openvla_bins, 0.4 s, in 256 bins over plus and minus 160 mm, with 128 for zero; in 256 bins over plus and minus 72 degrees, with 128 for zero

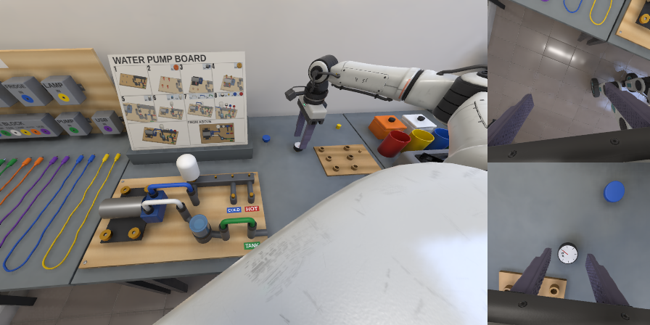R 221 -90 678, 0 66 75, -7 -75 66, 61. L -502 236 113, 0 65 76, 83 -42 37, 128. Base. Head -34 49. Camera 510, 0 -66 -76

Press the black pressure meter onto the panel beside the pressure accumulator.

129 145 147 128 128 128 122 128 128 128 128 128 128 255 128 128 128 128 128
